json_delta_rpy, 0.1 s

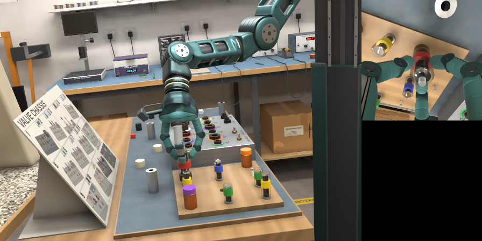R 620 -78 99, 0 0 -100, -77 -64 0, 26, tips 0 -21 152, 19 11 152, -19 11 152. Base. Camera 1274 640 452, -65 -71 -26, -71 69 -10

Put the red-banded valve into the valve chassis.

{"arm": {"position": {"x": -2.2, "y": -4.7, "z": 15.5}, "grip": 0.08}}
